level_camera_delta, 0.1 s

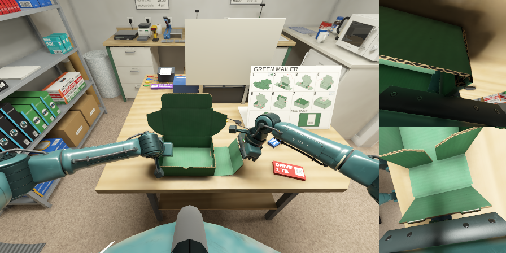R 189 543 388, -31 95 0, 2 1 100, 0. L -115 539 420, 2 85 53, -100 1 3, 14. Base. Head 0 43. Camera 560, 0 68 73, 100 0 0

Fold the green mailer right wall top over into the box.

R493497501500500500501 L498511501502499501500 B500500500
